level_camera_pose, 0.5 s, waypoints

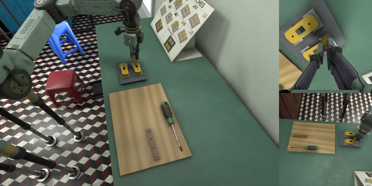R -37 478 573, 0 100 0, 35 0 94, 6. Camera 552, -2 81 59, 100 2 0
R491619393500600500535500594006

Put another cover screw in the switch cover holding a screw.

R491621393499600499535501594000
